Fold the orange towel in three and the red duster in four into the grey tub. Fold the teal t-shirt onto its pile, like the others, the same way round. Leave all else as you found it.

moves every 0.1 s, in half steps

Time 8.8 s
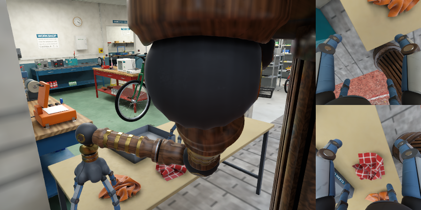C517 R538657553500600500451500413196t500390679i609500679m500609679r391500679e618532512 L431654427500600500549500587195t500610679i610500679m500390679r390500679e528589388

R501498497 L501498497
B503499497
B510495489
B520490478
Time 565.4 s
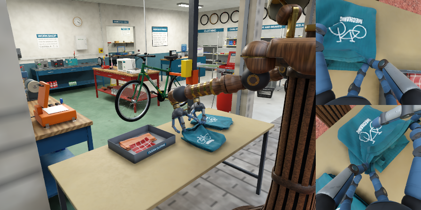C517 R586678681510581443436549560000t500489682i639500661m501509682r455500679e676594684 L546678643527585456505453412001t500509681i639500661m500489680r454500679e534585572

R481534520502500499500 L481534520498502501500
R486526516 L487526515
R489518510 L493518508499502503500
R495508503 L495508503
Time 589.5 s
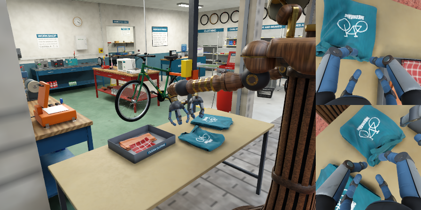C517 R583665690508586449435543563045t500483679i555500679m500547679r455500679e674586686 L540666653522589459506457410045t500518679i555500679m500453679r455500679e538577581

L500498496
hold
hold
R504492489506504499500 L497478481504496503500t500512500i537500503m500512500r459500504
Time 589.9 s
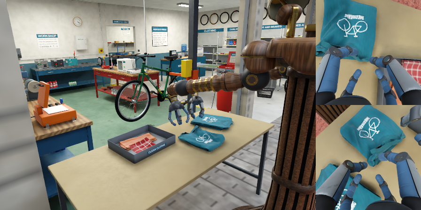C517 R583665690508586449436543563045t500483679i555500679m500547679r455500679e674586686 L540665653522589459506457410045t500518679i556500679m500453679r454500680e538577581

R507486479513506498500 L492454466507492505500t500517499i583500485r409500486
R509480469517508498500 L484436450512490507500t500515500i582500479
R509478464518510500500 L483428439515490508500e428464408
R509478460520512499500 L481428434517488507500i520500486r483500489e433460404
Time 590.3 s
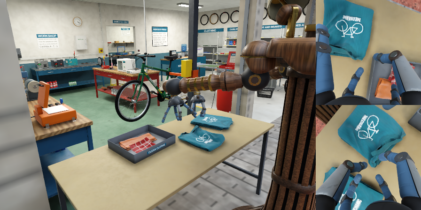C517 R585662684505592461441535573045t500483679i555500679m500547679r455500679e683584689 L537652642518594470515467407050t500534679i641500662m500465679r366500667e523571562

R508482458521512498500 L481434429517486507500i507500494r487500490
R507486454520512499500e515482508 L483448424515486508500r489500491
R508490452520512499500 L483464419515486508500
R508492452517512498500 L483480419512488507500
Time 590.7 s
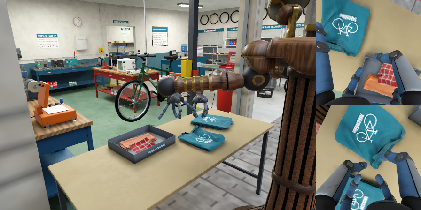C517 R587659674503597476449522583045t500483679i555500679m500547679r455500679e688580692 L532642626513598484527481406050t500535679i646500658m500465679r356500659e511565537

R504496449513510500500 L484492417508488507500r498500498
R501500448512510501500 L485498416505486506500r497500497e484500408
R500500446511510499500 L485500411505486506500e488496408
R500500442511510499500 L487498410505488506500e493498403
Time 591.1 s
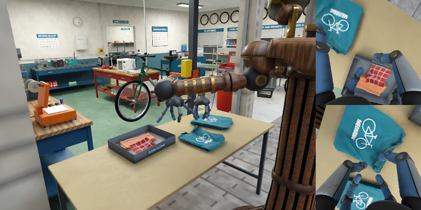C517 R586659663502599485456514589045t500483679i555500679m500547679r455500679e688580692 L528642608509599491538488408050t500535679i646500658m500465679r356500660e506564514

R497500439512510501500 L487498406505488506500e498498401
R496502437512510501500 L488498403505488506500
R495504436512510501500e462498492 L488498403506488508500
R494506438511508499500e460498491 L492498406505488506500
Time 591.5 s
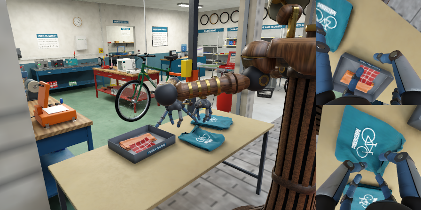C517 R585661649501600495463505593045t500483679i555500679m500547679r455500679e683579691 L525642587503600497547496412050t500535679i646500658m500465679r356500660e507564489

R492506444509508500500e459500489 L493498412505490506500
R493506454507506501500e465506488 L494498429503492505500
R497504466507504501500 L497498448502494504500
R500502482 L502498472501496502500
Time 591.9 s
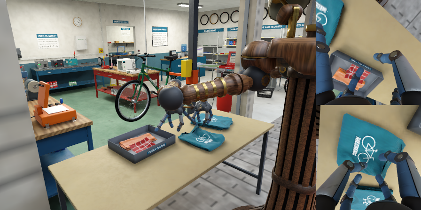C517 R583662640500600501467500594045t500483679i555500679m500547679r455500679e675580689 L523642572500600501552500414050t500535679i646500658m500465679r356500660e512563470

R504500494500502500500 L502498490
hold
L503498501
R502498499
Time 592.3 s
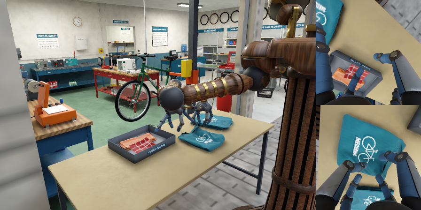C517 R583662640500600500468500595045t500483679i555500679m500547679r455500679e675580688 L523642572500600500552500415050t500535679i646500658m500465679r356500660e512563468

hold
hold
L505498502
hold
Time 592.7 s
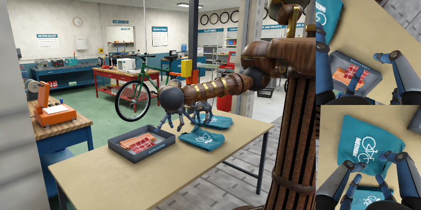C517 R583662640500600500468500595045t500483679i555500679m500547679r455500679e675580688 L523642572500600500552500415050t500535679i646500658m500465679r356500660e512563469

hold
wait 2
Rt500492503i504500501m500505502r495500501
Rt500475508i520500504m500521505r477500505
Rt500437508i539500503m500538504r457500504
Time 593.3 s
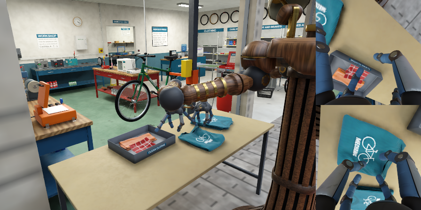C517 R583662640500600500468500595061t500473683i560500681m500554681r448500681e675580688 L524642572500600500552500415050t500535679i646500658m500465679r356500660e512564469

Rt500426499i544500499m500550499r454500500
Rt500444495m500539497r457500495
Rt500468493i521500496m500525496
Rt500484495m500512497
